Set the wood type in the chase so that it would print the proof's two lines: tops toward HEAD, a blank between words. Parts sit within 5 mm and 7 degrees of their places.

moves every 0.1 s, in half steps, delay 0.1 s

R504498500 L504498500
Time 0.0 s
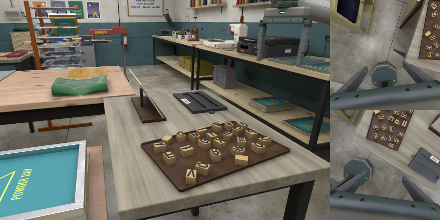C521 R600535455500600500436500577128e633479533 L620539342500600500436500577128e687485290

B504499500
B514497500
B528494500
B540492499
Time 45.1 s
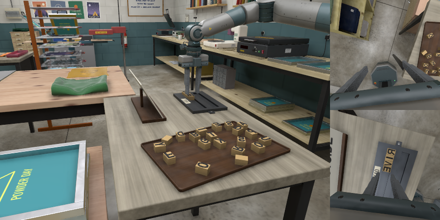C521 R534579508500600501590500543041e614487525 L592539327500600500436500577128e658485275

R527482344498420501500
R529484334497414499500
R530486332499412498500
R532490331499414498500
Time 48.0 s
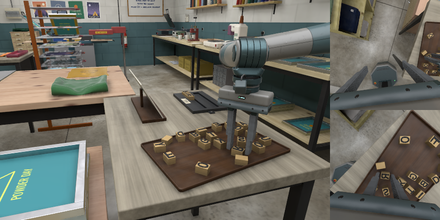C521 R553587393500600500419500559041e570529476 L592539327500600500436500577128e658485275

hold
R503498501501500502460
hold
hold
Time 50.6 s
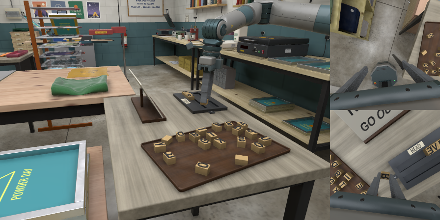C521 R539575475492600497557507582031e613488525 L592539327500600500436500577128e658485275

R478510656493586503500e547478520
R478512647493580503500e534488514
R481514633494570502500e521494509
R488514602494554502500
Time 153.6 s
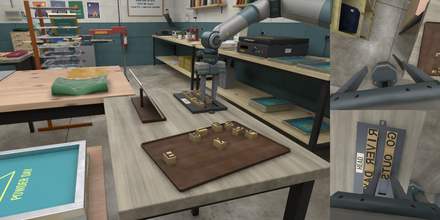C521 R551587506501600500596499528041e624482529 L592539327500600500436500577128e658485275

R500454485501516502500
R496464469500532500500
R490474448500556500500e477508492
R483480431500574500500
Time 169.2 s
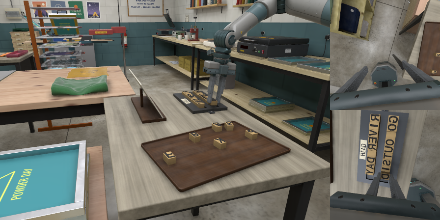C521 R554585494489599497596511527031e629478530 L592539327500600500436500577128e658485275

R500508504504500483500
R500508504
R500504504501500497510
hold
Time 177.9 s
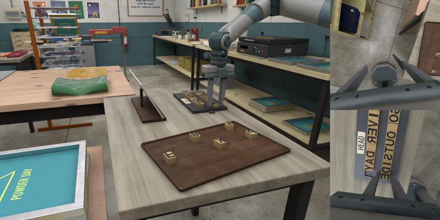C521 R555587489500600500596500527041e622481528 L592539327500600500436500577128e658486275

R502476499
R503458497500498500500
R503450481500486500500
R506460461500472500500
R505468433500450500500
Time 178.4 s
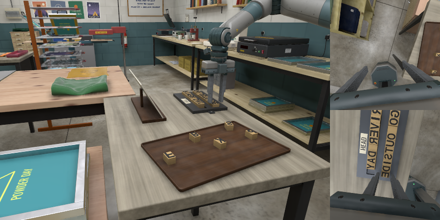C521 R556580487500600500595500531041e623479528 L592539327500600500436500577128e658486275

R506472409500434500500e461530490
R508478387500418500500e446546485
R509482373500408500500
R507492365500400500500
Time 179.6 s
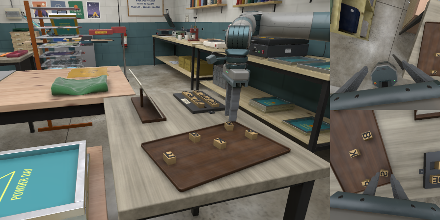C521 R558580437500600500496500600041e594503513 L592539327500600500437500577128e658485275

hold
hold
R502510499
R502524499
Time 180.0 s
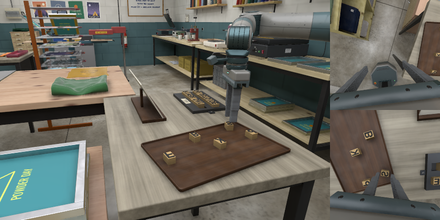C521 R558580437500600500495500600041e594503514 L592539327500600500436500577128e658485275

R502530499
R503526501
R503518501
R502510499
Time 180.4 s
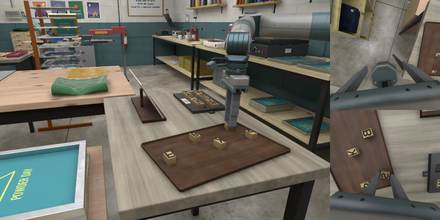C521 R558586437500600500496500600041e594504513 L592539327500600500436500577128e658485275

R502504499
hold
hold
R503498501500500500460
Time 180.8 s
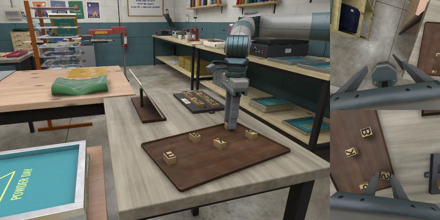C521 R558587437500600500496500600041e594504513 L592539327500600500437500577128e658485275

hold
hold
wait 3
R502484499
R502470499
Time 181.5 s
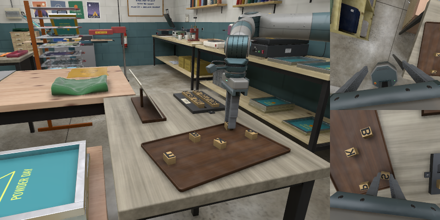C521 R558587437500600500496500600031e594504513 L592539327500600500436500577128e658485275

R504454498
R503448501500502500500
R498452516501514502500
R490464534499528503500
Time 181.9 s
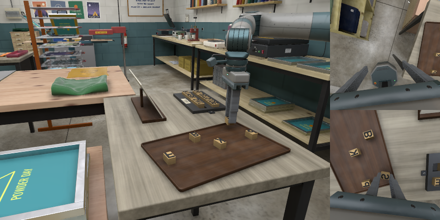C521 R558579437500600500496500600031e595502514 L592539327500600500437500577128e658485275

R482474561499548503500
R473478582498566505500
R468482602496582506500e564446541
R463488615495594509500e567446537
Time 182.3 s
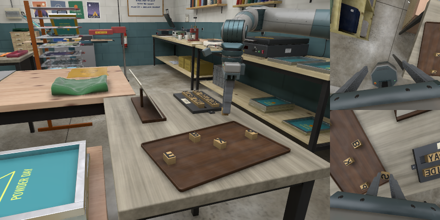C521 R554575448498600499528501596031e604494520 L592539327500600500436500577128e658485275

R461498622493598509500e568450535
R459506623490598508500e558458526
R464514617490592508500
R466518602492584506500
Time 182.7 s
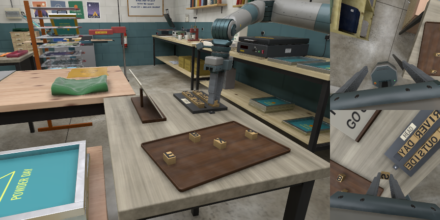C521 R546575470492600497577508563031e615485526 L592539327500600500436500577128e658485275

R474520580493564505500
R482520555495544504500
R492512529497524503500
hold
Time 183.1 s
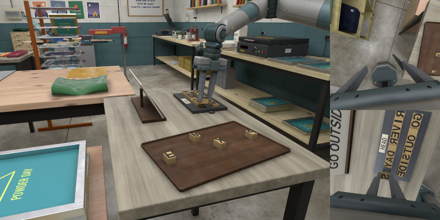C521 R541579483488599496595512529031e619483527 L592539327500600500436500577128e658486275

R503498503
hold
hold
R502508499
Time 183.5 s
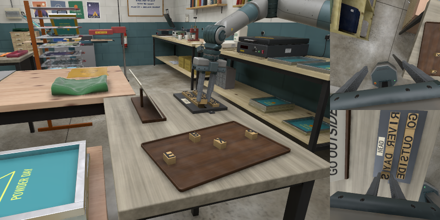C521 R541580484488599497595513527031e619483527 L592539327500600500436500577128e658485275

R502518499
R501520502
R500514506
R502510506
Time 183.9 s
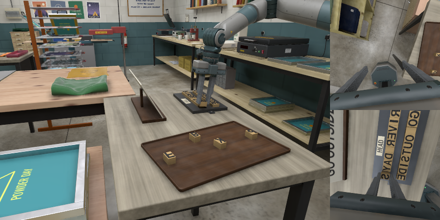C521 R541583485488599496595512527031e618484527 L592539327500600500436500577128e658485275

R503508503
R506504500
R507502501501500497500
R507502501503500490500
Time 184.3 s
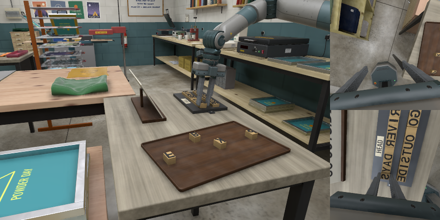C521 R542585485488599497595512527031e618484527 L592539327500600500437500577128e658485275

R504502500505500485500
R502506499506500482500
R501508497505500485500
R501506497503500490500
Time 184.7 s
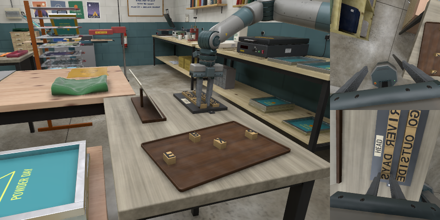C521 R541586485498600499596502528031e612487524 L592539327500600500436500577128e658485275

R502502499501500497510
R502500499500500500509
R503498501
hold
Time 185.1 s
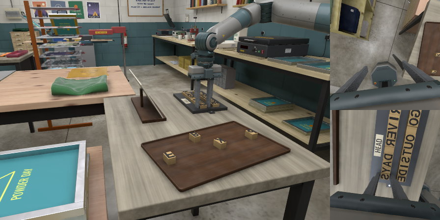C521 R541587485500600500596500528040e611488524 L592539327500600500436500577128e658485275

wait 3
R502476499
R503456501
R502440514
R501436530e518488508
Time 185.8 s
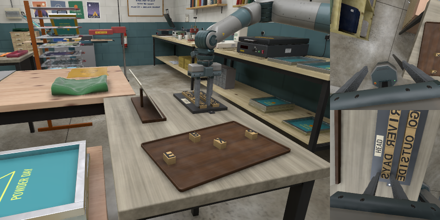C521 R541582485500600500596500527040e613486525 L592539327500600500436500577128e658485275

R500430554e526486511
R499422572e531484513
R500418589
R500420600500500500540
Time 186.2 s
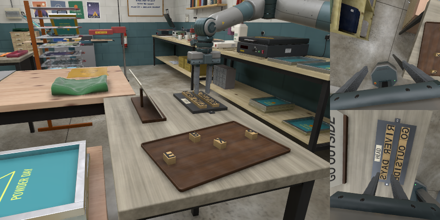C521 R541570495500600500596500528040e619482527 L592539327500600500436500577128e658485275

R500434600502500499540
R500450589502500499540
R500470569502500499540
R501486549501500502540
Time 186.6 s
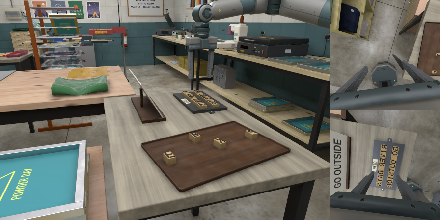C521 R540559512500600500596500528097e624480528 L592539327500600500436500577128e658485275

R502496525501500502516
hold
hold
R504498500
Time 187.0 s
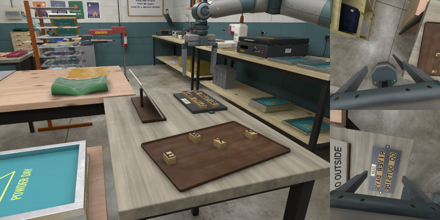C521 R540558517500600500596501528128e624479529 L592539327500600500436500577128e658485275

hold
hold
hold
hold
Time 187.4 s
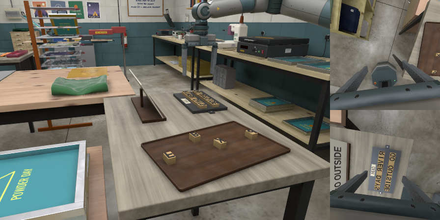C521 R540558517500600500596500528128e624479529 L592539327500600500436500577128e658485275

hold
hold
hold
hold
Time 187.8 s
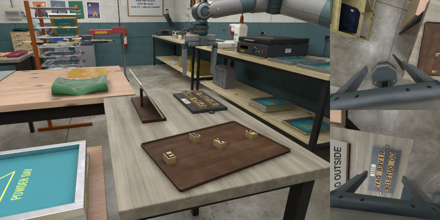C521 R540558517500600500596500528128e625479529 L592539327500600500436500577128e658485275

done
